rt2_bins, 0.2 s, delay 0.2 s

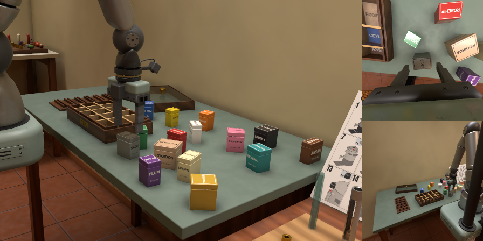R 348 -92 89, 0 0 -100, 25 -97 0, 68. Base. Camera -101 -936 411, 56 77 -31, 81 -58 4

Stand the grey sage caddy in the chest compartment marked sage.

0 128 129 115 128 128 128 96 128 128 128
